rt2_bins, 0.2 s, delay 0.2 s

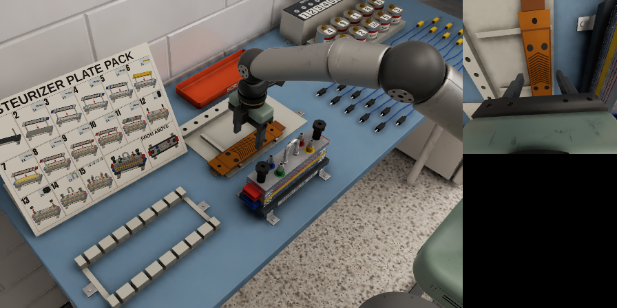R 622 205 920, 0 0 -100, -100 1 0, 68. Base. Camera 95 825 1724, 47 -50 -73, -70 -71 4

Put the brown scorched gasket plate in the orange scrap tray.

0 128 128 124 128 128 128 98 128 128 128
